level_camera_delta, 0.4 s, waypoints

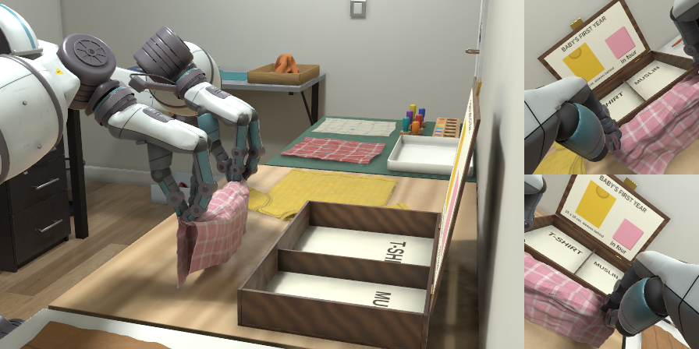R -105 305 902, 17 98 -5, 95 -18 -27, 0, tips 21 47 153, 30 61 154, 7 62 153. L -42 304 1094, 18 98 -7, -90 19 39, 0, tips 22 -48 153, 30 -59 154, 9 -61 155. Base. Camera 438, 0 27 96, 100 0 0

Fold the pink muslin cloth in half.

R512495497494499480501t506538481i497475487m500491494 L511494497491500481500t504464483i497524488m498513493 B500500500
